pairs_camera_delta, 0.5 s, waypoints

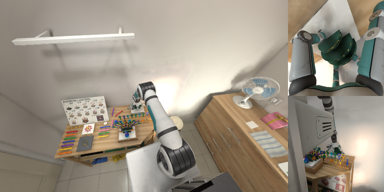R -85 112 1218, -5 41 91, -15 -90 40, 94, tips 0 -55 147, 111 -36 131, 32 45 146, -32 45 146, -113 -36 129. Base. Camera 1037, 0 -67 -74

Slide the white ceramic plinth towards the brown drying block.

position x=+3 y=+18 z=-14 rotation rx=+0.1 ry=+0.0 rz=+0.0 grip=-10 thumb thumb_x=+0 thumb_y=+0 thumb_z=+0 index index_x=+2 index_y=-1 index_z=-2 middle middle_x=+0 middle_y=-1 middle_z=+0 ring ring_x=+0 ring_y=-1 ring_z=+0 little little_x=+1 little_y=+0 little_z=+0 | base forward=+0 left=+0 turn_left=+0.0
